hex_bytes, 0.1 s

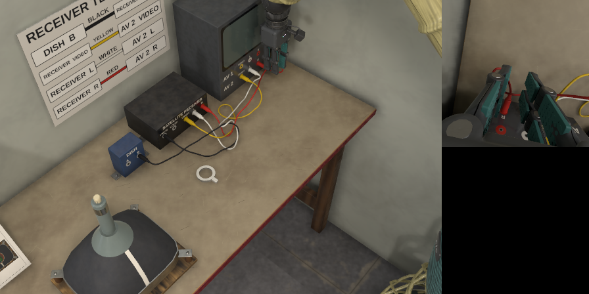R 131 1041 1197, 2 100 -2, -66 0 -75, 25. Base. Camera 1119, -2 77 64, 100 3 0

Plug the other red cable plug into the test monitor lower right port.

8B97FC73B80C814800735800800800
